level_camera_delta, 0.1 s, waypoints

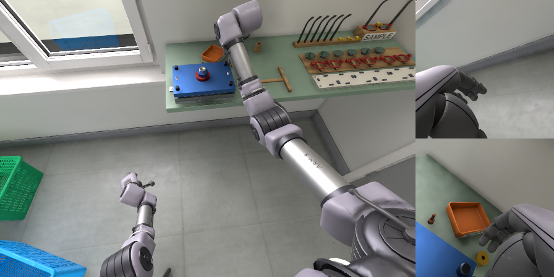R 86 476 657, 0 100 0, -13 0 99, 44, tips 15 19 124, 23 78 125, 5 78 125, -11 40 65, -27 38 59. L -347 905 242, 0 100 0, 62 0 -78, 96, tips 15 12 123, 26 -105 124, 5 -106 125, -16 -106 122, -40 -102 103. Base. Camera 1384, 0 87 49, 100 0 0

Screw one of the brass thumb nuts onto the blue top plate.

R568544555501500500506t500495501i500502500m500502501r500500501l500500500 L500500500 B500500500
